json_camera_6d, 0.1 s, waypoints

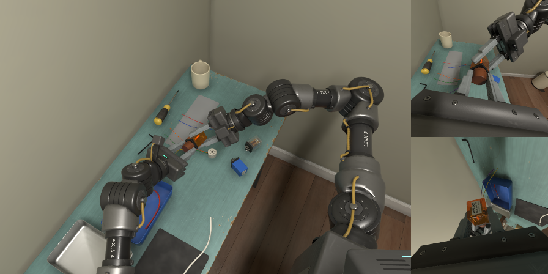R -27 8 963, -85 41 33, 51 79 34, 34. L -57 34 937, 54 -36 76, 79 52 -32, 31. Camera 1033, 0 -54 -84
{"right": {"position": [-0.027, 0.008, 0.963], "rotation": [0.124, -0.456, 0.881, 0.509, 0.792, 0.338], "gripper": 0.034}, "left": {"position": [-0.057, 0.034, 0.937], "rotation": [0.280, -0.771, -0.572, 0.792, 0.523, -0.317], "gripper": 0.031}}

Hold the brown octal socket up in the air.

{"right": {"position": [-0.014, -0.005, 0.974], "rotation": [0.136, -0.465, 0.875, 0.509, 0.790, 0.341], "gripper": 0.001}, "left": {"position": [-0.061, 0.037, 0.935], "rotation": [0.282, -0.772, -0.570, 0.794, 0.521, -0.313], "gripper": 0.000}}
